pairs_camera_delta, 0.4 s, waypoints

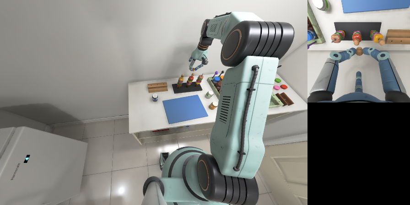R 287 -249 734, 0 49 87, -93 -33 19, 62, tips 0 -16 149, 16 10 148, -71 41 147. Base. Camera 731, 0 -49 -87

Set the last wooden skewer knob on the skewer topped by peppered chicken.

position x=+75 y=-3 z=+14 rotation rx=+0.4 ry=+0.1 rz=+0.0 grip=-3 thumb thumb_x=+0 thumb_y=+2 thumb_z=-1 index index_x=-2 index_y=-3 index_z=-1 middle middle_x=+0 middle_y=+0 middle_z=+0 | base forward=+0 left=+0 turn_left=+0.0
